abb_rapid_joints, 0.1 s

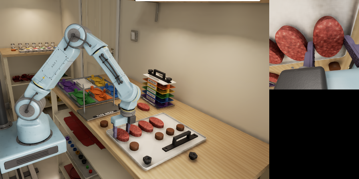R joints 27 31 -24 110 4 51 16, 394 -330 27, -1 1 -100, -100 0 1, 57. Torso joints 468. Base. Camera -85 -985 546, 57 74 -36, 80 -60 6
MoveAbsJ [26.6,30.6,-24.2,110.1,4.3,50.6,16.1], vmax, fine, tool0;
g_MoveTo 56.8;
Set_torso [468.2];
Set_base [0.0,0.0,0.0];

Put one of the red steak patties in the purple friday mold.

MoveAbsJ [26.2,29.6,-24.6,109.7,3.3,52.1,16.2], vmax, fine, tool0;
g_MoveTo 47.2;
